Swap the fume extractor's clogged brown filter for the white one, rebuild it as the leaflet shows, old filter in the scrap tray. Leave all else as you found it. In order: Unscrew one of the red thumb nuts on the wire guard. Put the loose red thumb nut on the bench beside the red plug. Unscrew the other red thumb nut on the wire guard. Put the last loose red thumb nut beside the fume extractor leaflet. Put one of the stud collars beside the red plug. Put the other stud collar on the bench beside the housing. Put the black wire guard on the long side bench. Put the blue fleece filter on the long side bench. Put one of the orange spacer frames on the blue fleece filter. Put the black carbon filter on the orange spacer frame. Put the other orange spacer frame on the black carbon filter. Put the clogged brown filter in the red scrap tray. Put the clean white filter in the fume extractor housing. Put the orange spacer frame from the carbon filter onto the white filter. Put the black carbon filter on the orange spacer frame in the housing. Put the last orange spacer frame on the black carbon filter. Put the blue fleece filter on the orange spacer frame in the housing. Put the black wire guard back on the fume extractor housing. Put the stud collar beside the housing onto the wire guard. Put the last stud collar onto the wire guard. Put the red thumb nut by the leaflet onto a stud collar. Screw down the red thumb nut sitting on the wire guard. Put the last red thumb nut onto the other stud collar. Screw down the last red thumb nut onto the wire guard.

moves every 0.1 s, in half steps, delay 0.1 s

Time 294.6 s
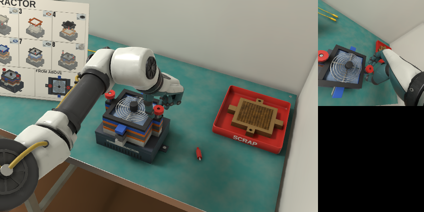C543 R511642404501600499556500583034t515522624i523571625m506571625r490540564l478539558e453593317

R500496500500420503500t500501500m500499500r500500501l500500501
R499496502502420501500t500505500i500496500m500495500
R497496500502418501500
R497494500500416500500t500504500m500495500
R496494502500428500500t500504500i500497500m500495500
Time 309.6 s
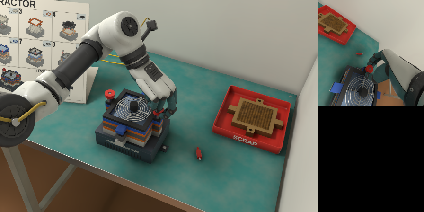C543 R511642405500600500587500451022t515527624i524565625m506565625r490542556l478541551e436608356

R498496499500378500500i500506500m500508500r500499503l500499503
R497494500500380500500t500497500i500504500m500504500r500499507
R497496500500378500500i500501500l501499506
R497496500502384501500r500500505
R497496500502400501500r500500503l500500503
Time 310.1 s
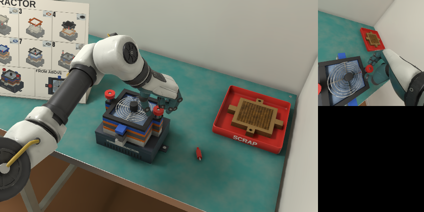C543 R511642404500600499588500547035t515522624i524572625m507572625r490540562l478540555e445604326

R499494502502410501500l500500502
R500496500502416501500r500500502
R500496500502420501500
R500496500502422501500t500502500i500498500m500498500
R502494501502420501500t500504500i500495500m500495500
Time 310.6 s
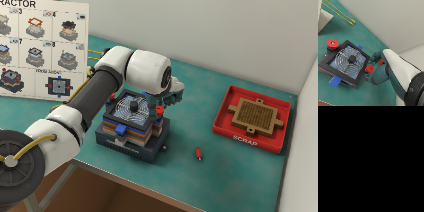C543 R511643404501600499529501596035t515522624i524571625m507572625r490540566l479539559e456589318

R500494500502418501500t500504500
R497496500500418500500t500504500i500495500m500495500
R496496502500430500500t500503500i500495500m500495500
R496496502500446500500t500503500i500499500m500495500
R496496499500490500500t500503500i500501500m500501500
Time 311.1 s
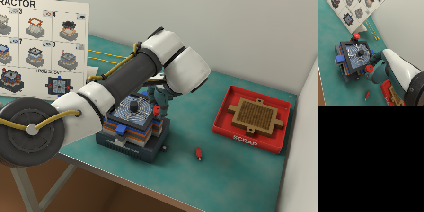C543 R512642404500600500464500593024t515527624i524566626m506565625r490540566l479539559e459588335

R498496496498536499500i500498499m500500499
R497496493498568499500t500511497i499493498m500497498r500500498l500500499
R495496497500578500500t501516495i499490497m499491497r500500497l501500497
R496496499500580500500t503517494i498489497m499490496
R497496500500582500500t504516495i498488497m499489496r500500497
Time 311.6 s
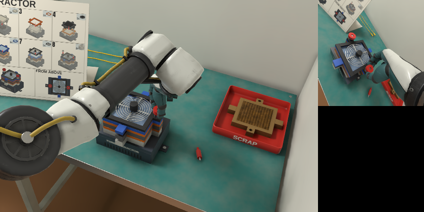C543 R512642404500600499489501599020t513530624i524565625m506565625r490540565l479539558e459588326

R497494500501580498500r500500497l500500498
R497494500501580498500l500500498
R496494499501582498500t504517495m500491497r499500497l500500498
R496496499501590498500r499500497l500501498
R497496500501596498500
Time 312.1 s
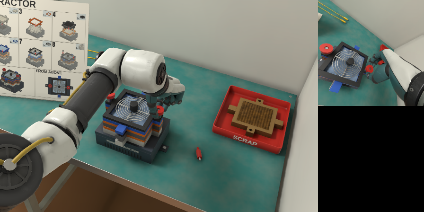C543 R511642404499600500555501584019t514530624i524564625m506563625r490540561l479539555e453593317

R497496500500608500500t505517495r500501497l500501498
R497496500498616499500
R497496500498622499500
R497496500498624499500r500501499l500501499
R497496500498624499500
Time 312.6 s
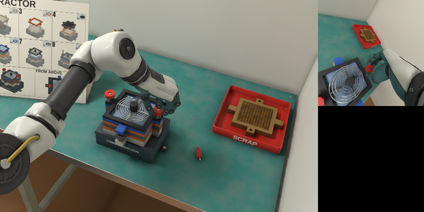C543 R511642404499600501600500509019t514529624i524564625m506563625r490541557l478541552e440608337

R497494500497612500500
R496494499497574500500r500501499
hold
R497494498498506499500
Rt508518494r500501500
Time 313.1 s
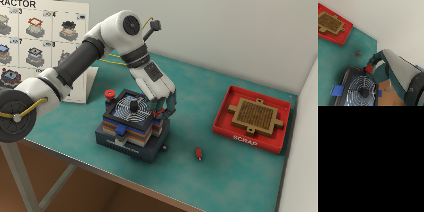C543 R511642405500600500580501439019t513529624i524563625m506563625r490542556l478542551e437606360

R496494499t507517495i498491497
Rt503508498i499495498m500496498
R496492499t499500500i500501500m500501500r500499500
R496492499500502500500t499497500i500502500m500502500
Rt500496500i500504500m500504500
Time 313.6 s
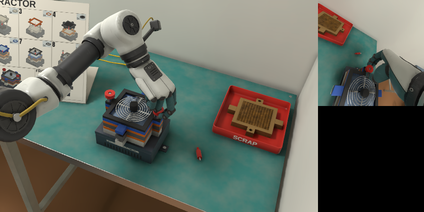C543 R511642405500600500580500439020t513529624i524564625m506564625r490543556l478542551e436606361

Rt501490500i500510500m500510500r500499502l500499501
R498496499t502492500i500510500r500497503l501497503
Rt502495500i500506500m500506500r500499506l501498505
Rl500499503
Rr500500504l500500502
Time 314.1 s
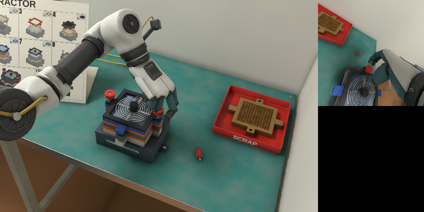C543 R511642404500600500579500439040t514519624i524575626m506574625r490540559l479539554e436606361

Rl500500502
R498496499r500500502
Rr500500502
Rl501500502
Rr500500502
hold
R498494499l500500501
R498482499
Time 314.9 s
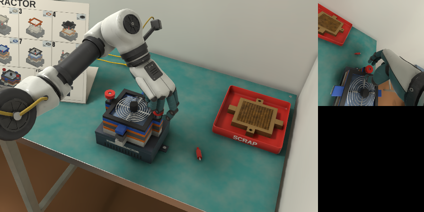C543 R511642404500600500579500439040t514519624i524575625m506574625r490540566l479539559e437606361

R496466499t501492501i500507500m500508500
R496446499500496500500t501481501i500519500m500519500
R496434499500490500500t500479500i500520500m500520500
R494434501500478500500m500514500
R492440501500470500500
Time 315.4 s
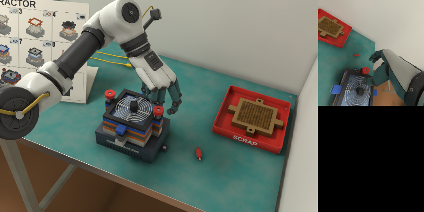C543 R511633405500600500581500441071t515504625i524591626m506590626r490540566l479539559e438605361

R490444500500464500500
R492444501500464500500
R490444503500464500500
R492450501500470500500
R492462501500476500500
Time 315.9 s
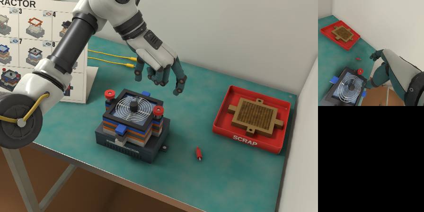C543 R510620405500600500594500466083t514497624i524595626m506596626r490540566l479539559e442604355

R494474501500486500500
R497488500500494500500
hold
R498498499
hold
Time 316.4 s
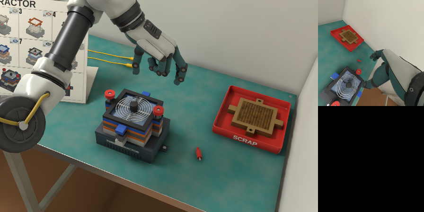C543 R509615405500600500597500478083t514497624i524595626m506596626r490540566l479539559e444603352

hold
hold
hold
hold
hold
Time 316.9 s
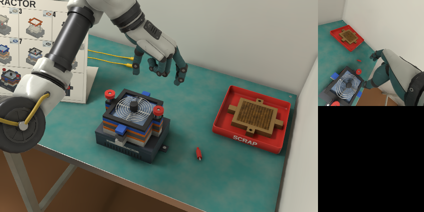C543 R509615405500600500597500478083t514497624i524595626m506596626r490540566l479539559e444603352

hold
hold
hold
hold
hold
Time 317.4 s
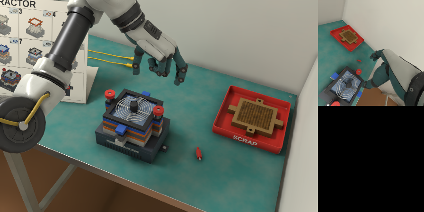C543 R509615405500600500597500478083t514497624i524595626m506596626r490540566l479539559e444603352

done
